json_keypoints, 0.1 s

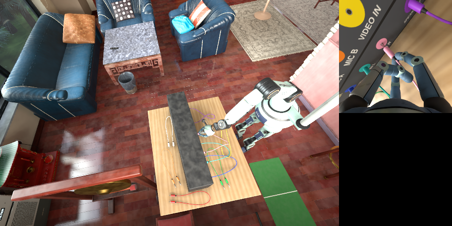R 667 14 51, 59 -24 -77, -81 -9 -58, 13, tips 0 28 102, 7 3 146, -6 3 146. Base. Camera 942 456 1254, -6 -51 -86, -96 27 -9
{"arm": {"points": [596.5, 42.3, 143.5, 680.1, 15.5, 60.1, 653.8, 12.5, 41.1], "thumb": [0.0, 27.9, 101.6], "index": [7.2, 2.9, 146.3], "middle": [-6.2, 3.5, 146.5]}, "base": [0.0, 0.0, 0.000]}

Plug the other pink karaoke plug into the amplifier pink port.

{"arm": {"points": [596.5, 42.8, 144.2, 675.3, 15.6, 57.3, 659.0, 13.6, 45.5], "thumb": [0.0, 27.8, 101.7], "index": [2.1, 1.8, 142.7], "middle": [-1.2, 1.2, 144.3]}, "base": [0.2, 0.0, 0.000]}
